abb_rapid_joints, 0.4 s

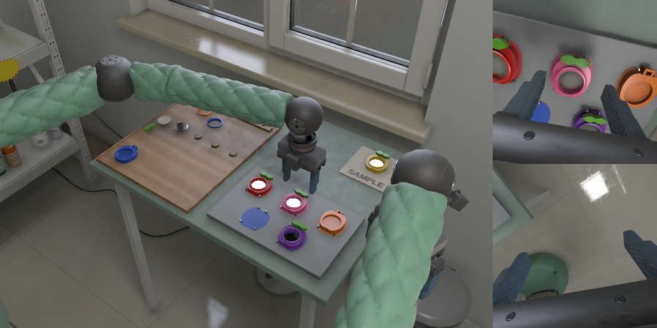R joints 110 65 -95 93 99 -102 28, 774 -524 270, 0 0 -100, 0 -100 0, 110. L joints 90 10 -88 71 89 -91 78, 897 -126 89, 0 0 -100, 30 -95 0, 67. Torso joints 522. Camera 274 -820 995, 41 62 -67, 82 -57 -2
T_ROB_R: MoveAbsJ [109.6,65.2,-95.0,93.0,98.5,-102.0,28.3], vmax, fine, tool0;
T_ROB_R: g_MoveTo 110.0;
T_ROB_L: MoveAbsJ [89.9,9.7,-88.1,70.6,88.7,-91.1,78.5], vmax, fine, tool0;
T_ROB_L: g_MoveTo 66.8;
Set_torso [522.3];

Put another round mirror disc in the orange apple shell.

T_ROB_R: MoveAbsJ [109.8,65.2,-94.9,92.8,98.7,-102.3,28.2], vmax, fine, tool0;
T_ROB_L: MoveAbsJ [90.1,20.7,-88.1,81.4,89.4,-91.5,78.2], vmax, fine, tool0;
Set_torso [517.3];
